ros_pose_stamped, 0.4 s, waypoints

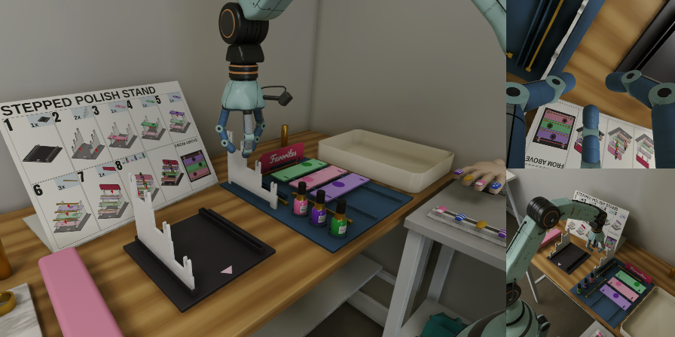R 522 40 154, -1 1 -100, -19 98 1, 34, tips 0 -25 146, 22 13 146, -22 13 147. Base. Camera -47 385 393, 77 -50 -40, -54 -84 1
pose: {position: {x: 0.5215, y: 0.0401, z: 0.1536}, orientation: {x: 0.096, y: -0.995, z: -0.006, w: 0.003}}
gripper: {position: 0.0345}
thumb: {thumb_x: 0.0000, thumb_y: -0.0253, thumb_z: 0.1465}
index: {index_x: 0.0217, index_y: 0.0126, index_z: 0.1464}
middle: {middle_x: -0.0218, middle_y: 0.0128, middle_z: 0.1469}
base: {forward: 0.0000, left: 0.0000, turn_left: 0.000}

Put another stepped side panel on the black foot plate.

pose: {position: {x: 0.5374, y: -0.0017, z: 0.1245}, orientation: {x: 0.070, y: -0.998, z: 0.000, w: 0.001}}
gripper: {position: 0.0347}
index: {index_x: 0.0216, index_y: 0.0132, index_z: 0.1469}
middle: {middle_x: -0.0213, middle_y: 0.0127, middle_z: 0.1468}
